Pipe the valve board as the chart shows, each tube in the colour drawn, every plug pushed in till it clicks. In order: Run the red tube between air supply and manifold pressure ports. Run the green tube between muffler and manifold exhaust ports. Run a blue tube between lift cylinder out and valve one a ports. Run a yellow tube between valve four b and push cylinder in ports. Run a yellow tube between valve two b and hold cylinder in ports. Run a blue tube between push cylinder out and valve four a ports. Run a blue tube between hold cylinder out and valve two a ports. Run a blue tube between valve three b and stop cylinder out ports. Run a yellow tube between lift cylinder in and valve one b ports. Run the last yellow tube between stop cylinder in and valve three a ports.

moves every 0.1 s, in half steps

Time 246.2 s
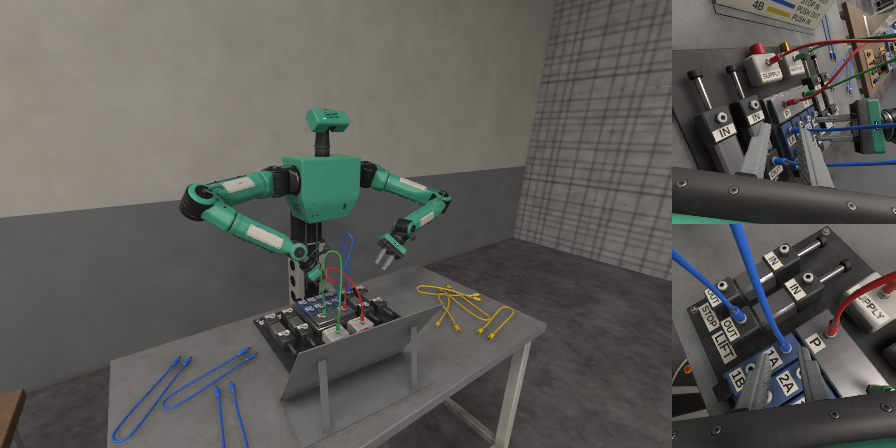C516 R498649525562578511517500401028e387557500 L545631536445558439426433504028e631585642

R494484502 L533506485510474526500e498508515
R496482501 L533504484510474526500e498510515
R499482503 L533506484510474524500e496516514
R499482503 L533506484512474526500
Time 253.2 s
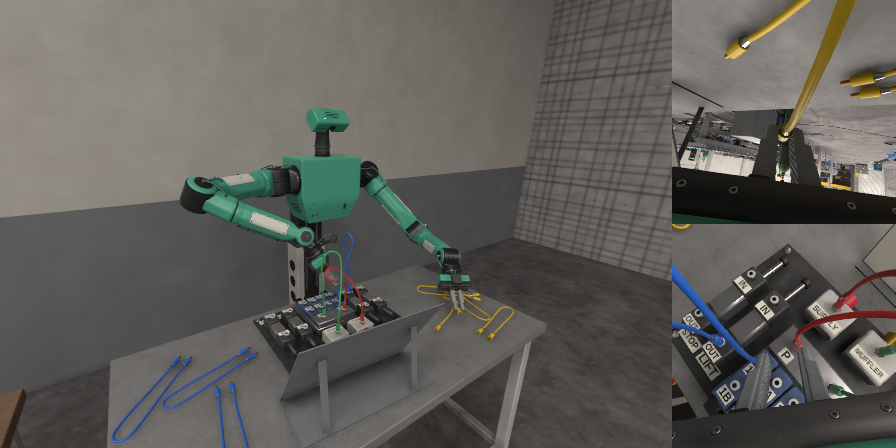C516 R502637515558582498504495400028e389551500 L612653497498563422600500497013e605624633

L483406480
L480402477500498500500
L479400473
L476400470
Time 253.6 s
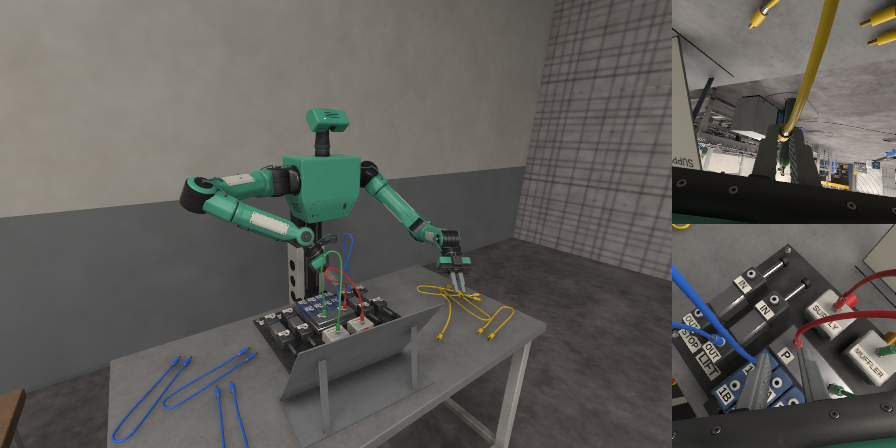C516 R502637515558582498504495400028e389551500 L608632491499563422600500498013e607619626

L475400468
L476406470
L477412474
R499498504 L480418475500498500500
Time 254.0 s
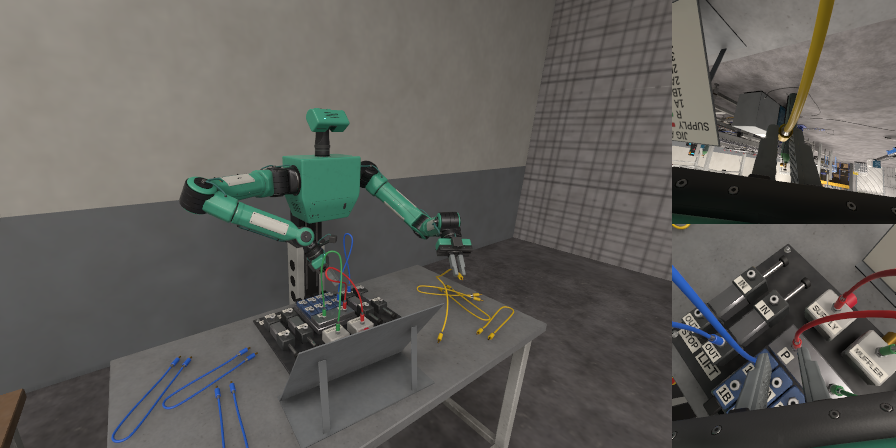C516 R502637515558582498504495400028e389551500 L603612484499563422600500498013e608611615

L482424476
L483428478
L484428482
L486430488
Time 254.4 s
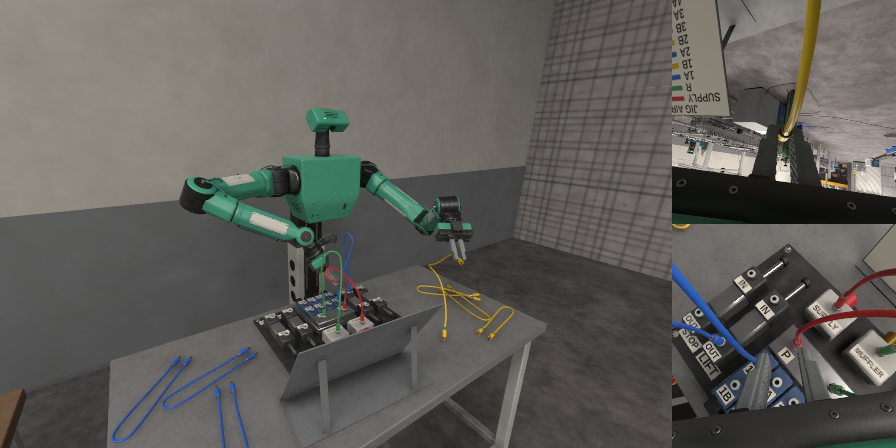C516 R502637515558582498504495400028e389551500 L599597479499563423600500499013e607603606

L489436493499498498500
L492442496
L496446499
L499448503
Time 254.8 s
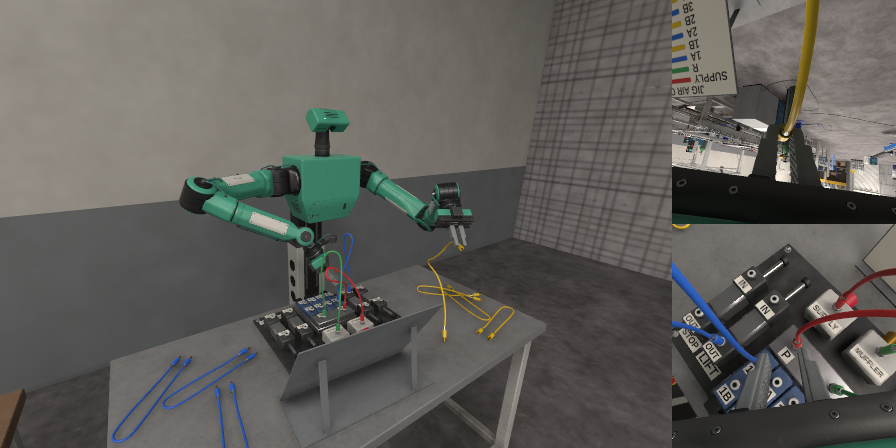C516 R502637515558582498504495400028e389551500 L598585478500563422600499500013e608597601

L501450504
L502450508501498502500
L502452512
L501456523500498500500
